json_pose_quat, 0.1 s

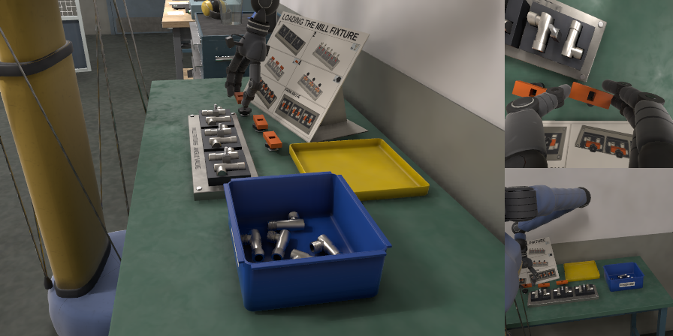R 473 -96 71, -26 -5 -96, -41 91 6, 61, tips 0 -42 176, 15 32 176, -15 50 178. Base. Camera 486 -1255 456, 2 88 -47, 100 -2 0
{"arm": {"position": [0.473, -0.096, 0.071], "rotation": [0.133, 0.210, -0.969, -0.001], "gripper": 0.061, "thumb": [0.000, -0.042, 0.176], "index": [0.015, 0.032, 0.176], "middle": [-0.015, 0.050, 0.178]}, "base": [0.000, 0.000, 0.000]}

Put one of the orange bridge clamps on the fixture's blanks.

{"arm": {"position": [0.453, -0.126, 0.098], "rotation": [0.134, 0.207, -0.969, -0.003], "gripper": 0.046, "thumb": [0.000, -0.030, 0.174], "middle": [-0.015, 0.031, 0.176]}}
